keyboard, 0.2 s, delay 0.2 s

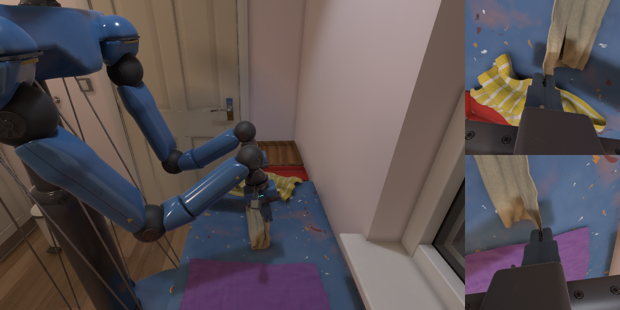R 87 551 582, 24 97 0, 97 -24 2, 3. L 81 552 765, 24 97 0, -97 24 -2, 3. Base. Camera 1504, -2 48 87, 100 5 0

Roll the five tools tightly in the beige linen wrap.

R> a5 r3 L> a5 r3
